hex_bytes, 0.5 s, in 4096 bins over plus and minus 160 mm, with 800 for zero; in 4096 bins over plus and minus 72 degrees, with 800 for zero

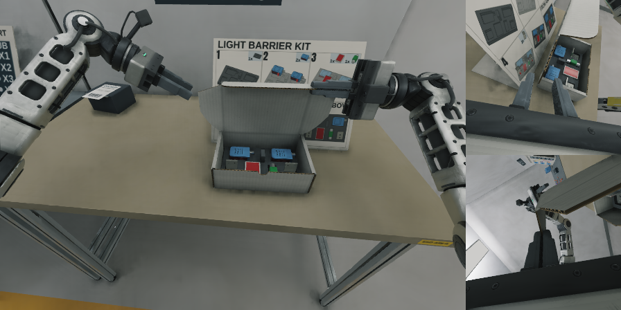R 174 169 395, -100 -1 9, -3 98 -21, 2. L -112 201 455, 82 57 9, 11 0 -99, 30. Base. Head 10 42. Camera 394, 0 67 74, 100 0 0

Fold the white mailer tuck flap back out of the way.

8F19E37FB8008071E7FEE800800800800800800BA9800800800800800
